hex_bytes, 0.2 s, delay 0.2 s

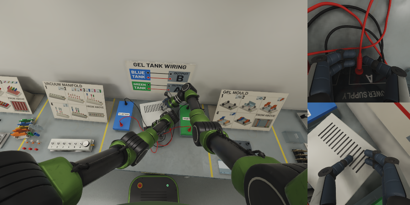R 72 864 536, -48 82 32, 53 -2 84, 27, tips 0 -22 145, 12 21 147, -12 21 146. L 15 956 351, -10 99 -2, -98 -10 -19, 14, tips 0 16 130, 12 -15 130, -12 -15 131. Base. Head 0 57. Camera 1829, 0 84 54, 100 0 0

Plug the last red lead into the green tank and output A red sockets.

800800800800800800B5C800800800800800800800800800800800800800800800F29800800800800822801800823801800800800800800
